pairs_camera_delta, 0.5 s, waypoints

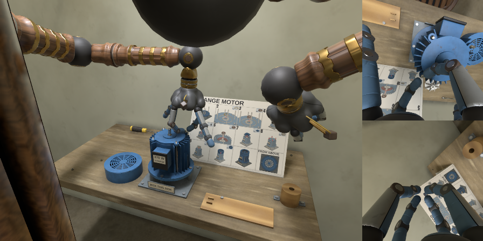R 364 6 685, 55 27 79, -83 8 55, 19, tips 0 -19 179, 19 0 178, 0 19 178, -20 0 178. L 17 45 860, -6 92 38, -81 19 -56, 14, tips 0 16 162, 143 0 160, 0 -17 163, -146 0 157. Base. Camera 569, -2 -92 -39

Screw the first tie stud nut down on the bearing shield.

R: position x=+0 y=+0 z=+0 grip=+1 thumb thumb_x=+0 thumb_y=+0 thumb_z=+0 index index_x=+0 index_y=+0 index_z=+0 middle middle_x=+0 middle_y=+0 middle_z=+0 ring ring_x=+0 ring_y=+0 ring_z=+0 | L: position x=+0 y=+0 z=+0 rotation rx=+4.7 ry=-53.6 rz=-15.5 grip=+1 thumb thumb_x=+0 thumb_y=-1 thumb_z=+0 index index_x=+4 index_y=+0 index_z=-3 middle middle_x=+0 middle_y=+0 middle_z=+0 ring ring_x=+0 ring_y=+0 ring_z=+0 | base forward=+0 left=+0 turn_left=+0.0
